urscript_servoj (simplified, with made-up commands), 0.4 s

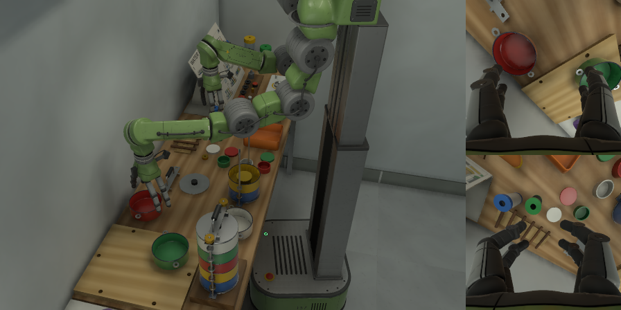R joints -10 -41 75 79 120 147 18, 384 -141 190, 0 0 -100, -39 92 0, 53, tips 18 -34 147, 18 35 146, -18 35 146, -18 -34 146. L joints 13 11 53 33 139 120 77, 576 312 148, 0 0 -100, -65 76 0, 126, tips 19 75 147, 18 -74 147, -18 -74 147, -18 74 147. Torso joints 829. Base. Camera 309 1431 1224, 0 -77 -63, -100 1 -1
right: servoj([-0.1823, -0.7241, 1.3043, 1.3834, 2.1004, 2.5718, 0.3123])
right: rq_move(147)
right: set_thumb([0.018, -0.034, 0.147])
right: set_index([0.018, 0.035, 0.146])
right: set_middle([-0.018, 0.035, 0.146])
right: set_ring([-0.018, -0.034, 0.146])
left: servoj([0.2235, 0.1981, 0.9196, 0.5746, 2.4253, 2.0916, 1.3357])
left: rq_move(0)
left: set_thumb([0.019, 0.075, 0.147])
left: set_index([0.018, -0.074, 0.147])
left: set_middle([-0.018, -0.074, 0.147])
left: set_ring([-0.018, 0.074, 0.147])
set_torso([0.829])
set_base([0.000, 0.000, 0.0000])

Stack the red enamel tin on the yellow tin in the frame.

right: servoj([-0.1831, -0.7271, 1.3050, 1.3860, 2.1003, 2.5722, 0.3128])
right: set_thumb([0.018, -0.035, 0.147])
right: set_middle([-0.018, 0.034, 0.146])
left: servoj([0.1014, 0.3890, 0.6055, 0.5314, 2.5591, 1.8397, 1.5892])
set_base([0.000, 0.000, -0.0001])
